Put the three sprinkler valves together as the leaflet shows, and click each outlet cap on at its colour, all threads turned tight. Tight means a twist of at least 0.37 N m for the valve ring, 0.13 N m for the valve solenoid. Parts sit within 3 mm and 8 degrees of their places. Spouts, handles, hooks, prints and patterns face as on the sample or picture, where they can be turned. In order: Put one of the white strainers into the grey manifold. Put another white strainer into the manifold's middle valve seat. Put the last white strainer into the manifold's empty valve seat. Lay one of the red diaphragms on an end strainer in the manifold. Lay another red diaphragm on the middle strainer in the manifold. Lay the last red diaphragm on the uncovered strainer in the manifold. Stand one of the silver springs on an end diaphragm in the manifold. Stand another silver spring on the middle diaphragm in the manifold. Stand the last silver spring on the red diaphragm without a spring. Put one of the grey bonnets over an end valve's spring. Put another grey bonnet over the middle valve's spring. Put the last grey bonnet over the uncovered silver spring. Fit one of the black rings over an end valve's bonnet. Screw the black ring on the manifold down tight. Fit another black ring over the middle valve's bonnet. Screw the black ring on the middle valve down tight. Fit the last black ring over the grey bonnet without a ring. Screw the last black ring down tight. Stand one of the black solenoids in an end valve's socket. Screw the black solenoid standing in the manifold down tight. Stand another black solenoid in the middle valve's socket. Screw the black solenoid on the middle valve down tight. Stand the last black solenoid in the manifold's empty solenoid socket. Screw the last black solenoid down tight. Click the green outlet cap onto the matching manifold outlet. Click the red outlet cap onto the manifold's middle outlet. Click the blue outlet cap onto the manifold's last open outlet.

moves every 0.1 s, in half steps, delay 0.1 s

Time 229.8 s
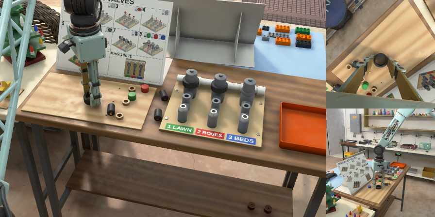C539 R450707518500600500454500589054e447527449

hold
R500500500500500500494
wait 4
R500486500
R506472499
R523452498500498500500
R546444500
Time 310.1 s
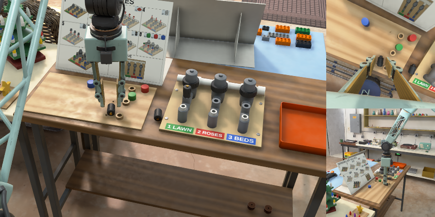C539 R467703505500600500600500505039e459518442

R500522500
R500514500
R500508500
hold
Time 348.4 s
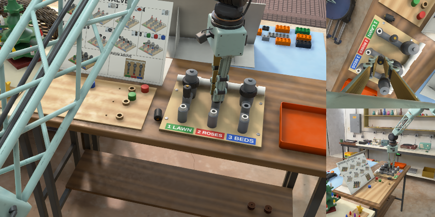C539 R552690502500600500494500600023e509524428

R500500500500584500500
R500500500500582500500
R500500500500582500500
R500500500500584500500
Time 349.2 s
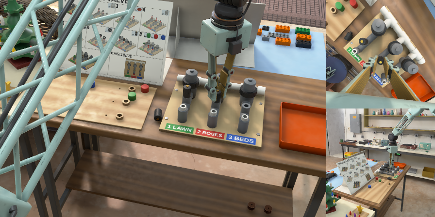C539 R552691502500600500592500540023e509524428

R500500500500584500500
R500500500500584500500
R500500500500584500500
R500500500500584500500
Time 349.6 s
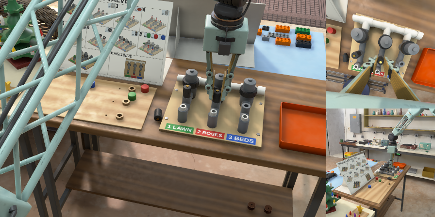C539 R552691502500600500598500479023e509524428

R500500500500582500500
R500500500500584500500
R500500500500584500500
R500500500500584500500
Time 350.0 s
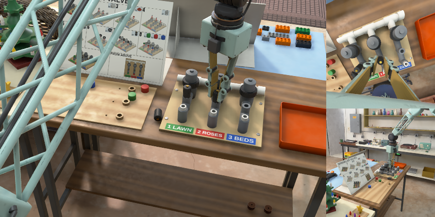C539 R552691502500600500568500427023e509524428

R500500500500582500500
R500500500500584500500
R500500500500584500500
R500500500500584500500
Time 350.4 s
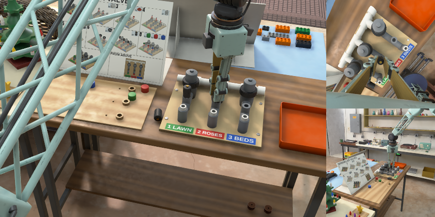C539 R552691502500600500514500401023e509524428

R500500500500584500500
R500500500500584500500
R500500500500584500500
R500500500500584500500
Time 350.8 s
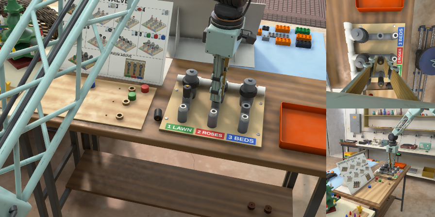C539 R552691502500600500455500411023e509524428

R500500500500586500500
R500500500500586500500
R500500500500580500500
R500500500500572500500
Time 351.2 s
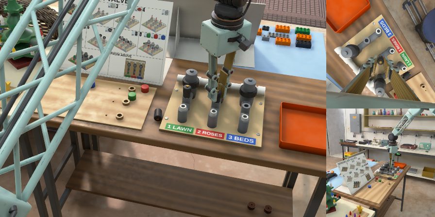C539 R552691502500600500412500453024e509524428

R498500499500564500500
R500500500500560500500
R500500500500558500500
R500500500500558500500
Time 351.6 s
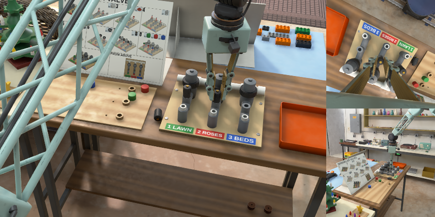C539 R552691501500600500400500498024e509524428

R500500500500550500500
R500500500500528500500
R500500500500510500500
hold
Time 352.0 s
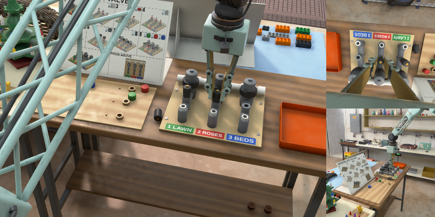C539 R552691501500600500405500530024e509524428

hold
hold
hold
R500502500
hold
hold
R500502500500500500511
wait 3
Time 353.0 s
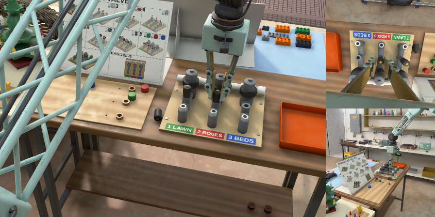C539 R552691501500600500405500531029e509524428

hold
hold
R500500500500476500500
R500500500500448500500
R500500500500430500500
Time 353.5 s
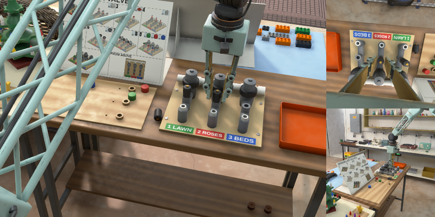C539 R552691501500600500403500525035e509524428

R500500500500422500500
R500500500500418500500
R500500500500416500500
R500500500500418500500
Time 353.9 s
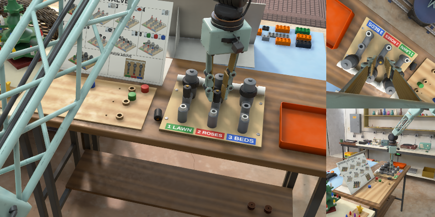C539 R552691501500600500404500471035e509524429

R500500500500418500500
R500500500500426500500
R500500500500440500500
R500500500500458500500
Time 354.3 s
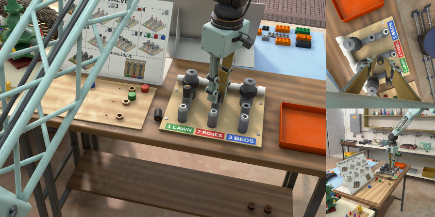C539 R552691501500600500436500423035e509524428

R500500500500480500500
hold
hold
R499500502500500500482
hold
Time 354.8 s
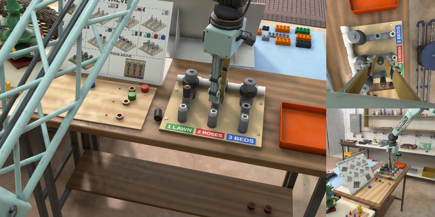C539 R552691501500600500452500412035e509524428

R500500500
hold
hold
hold
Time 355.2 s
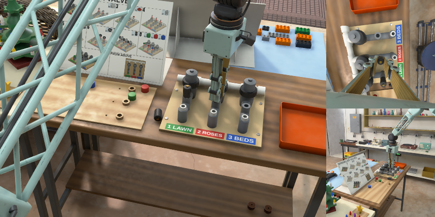C539 R552691502500600500453500412023e509524429

R500500500500502500492
R500500500500508500500
R500500500500516500500
R501500498500534500500
R500500500500550500500
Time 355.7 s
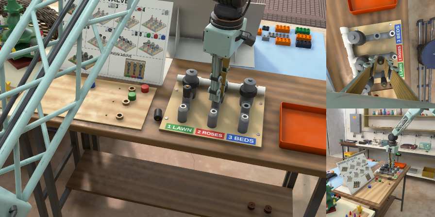C539 R552691502500600500448500414023e509524429

R500500500500558500500
R499500502500560500500
R500500500500560500500
R500500500500556500500
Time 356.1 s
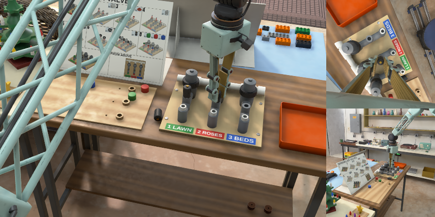C539 R552691502500600500420500439023e509524429

R500500500500540500500
hold
hold
hold
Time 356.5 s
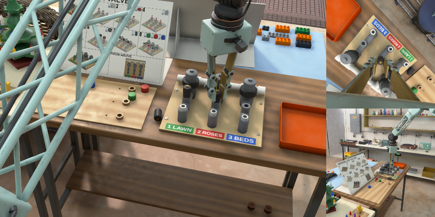C539 R552691501500600500407500463023e509524429

R500500500500500500511
hold
hold
hold
hold
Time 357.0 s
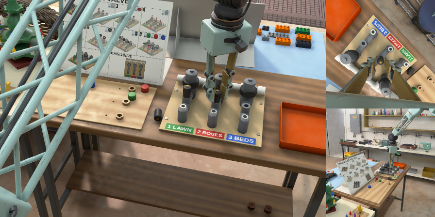C539 R552691502500600500407500463034e509524429

hold
R500500500500500500480
hold
hold
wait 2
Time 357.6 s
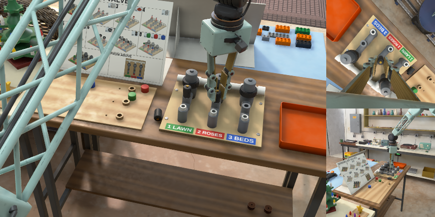C539 R552691501500600500407500463024e509524429

hold
R500498500500504500500
R500498500500512500500
R500498500500526500500
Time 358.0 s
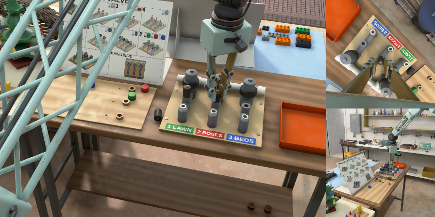C539 R552691502500600500407500464023e509524429

R500498500500542500500
R499500502500554500500
R499500502500560500500
R500500500500560500500
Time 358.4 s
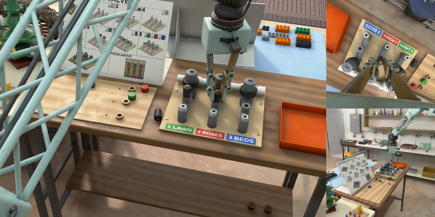C539 R552691502500600499400500494023e509524429

R499500497502560501500
R499500497502550501500
R498500499500526500500
hold
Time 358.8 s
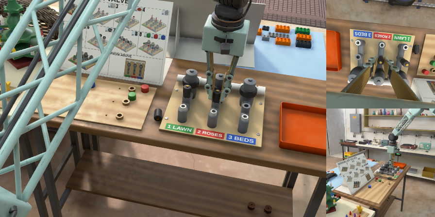C539 R552691501500600501405500530023e509524428

hold
R500498500500502500511
hold
hold
hold
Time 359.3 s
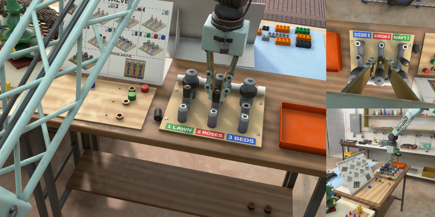C539 R552691501500600500405500530024e509524428

hold
hold
R500490500500500500530
R500476500
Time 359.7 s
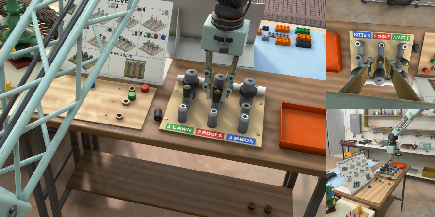C539 R552691501500600500405500531037e509524428

R500454500
R493444500500496500500
R471448500500474500500
R446460498500450500500
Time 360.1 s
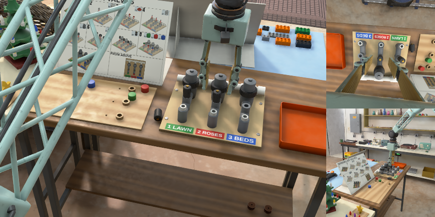C539 R551681501500600500404500528064e507519425

R420480497498428499500
R407492495498412499500
R401502496497406501500
R407502495499406502500
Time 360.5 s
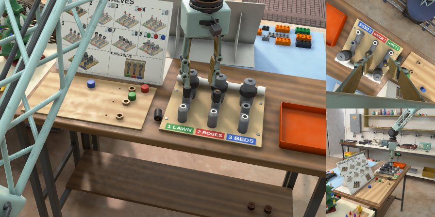C539 R534678501501600501404501473064e497511424

R411504496498410503500
R416508496498414503500
R432516497499426502500
R445526496499436502500
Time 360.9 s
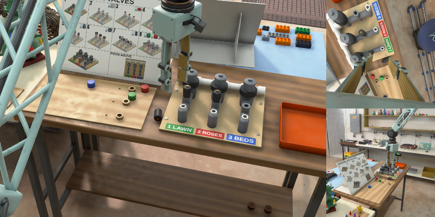C539 R516679500501600500439501421064e487507425

R453546498499434502500
R455564499498432503500
R465568498499442502500
R477560499501456503500
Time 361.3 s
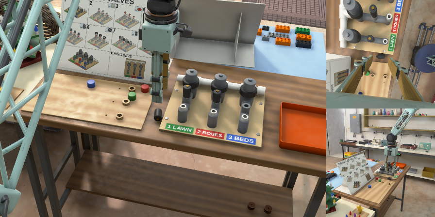C539 R506689499501600499483500402064e482511430

R487542498502476501500
R494530498
R497514501
hold
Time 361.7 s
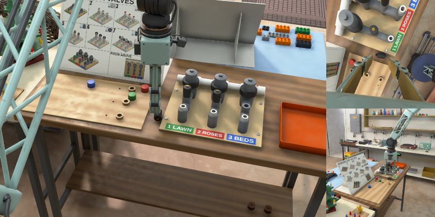C539 R503698499501600500498500400064e481516435

hold
R500500500
R500502500
R500510500
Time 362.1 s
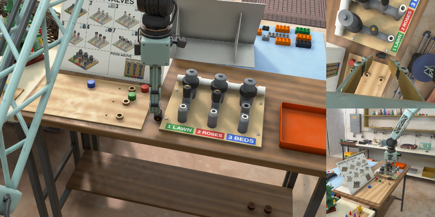C539 R503698499500600500497500400064e482517435

R500518500499502502500
R500528500
R500534500500502500500
R500534500
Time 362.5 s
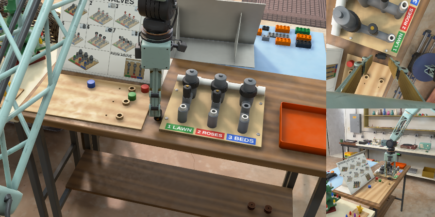C539 R503702499500600499497499400064e482519437

R500530500
R499522497
R500518500
R500508500
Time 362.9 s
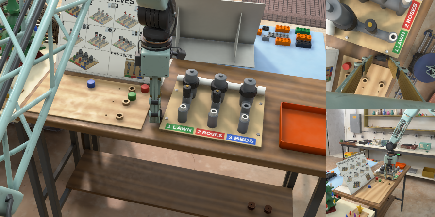C539 R503708499500600500496500400064e483523439

R500502500
hold
hold
R500500500500500500481
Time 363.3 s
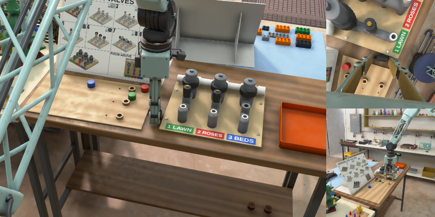C539 R503709499500600500496500400064e483524440

R500500500
hold
hold
hold
